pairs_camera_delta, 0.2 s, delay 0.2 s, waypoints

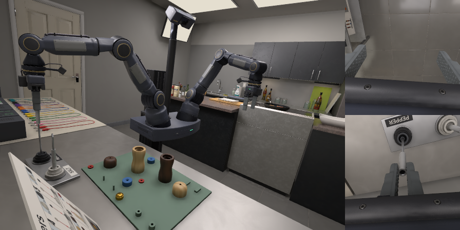R -518 -31 649, -12 96 24, 67 26 -69, 12. L 442 -44 984, -11 96 25, 70 -10 70, 110. Base. Camera 1291, 11 -96 -25

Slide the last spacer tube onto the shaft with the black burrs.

R: position x=-7 y=+58 z=+15 rotation rx=+0.5 ry=+0.0 rz=-0.7 grip=-4 | L: position x=+0 y=+0 z=+0 rotation rx=-0.1 ry=+0.0 rz=+0.0 | base forward=+0 left=+0 turn_left=+0.1
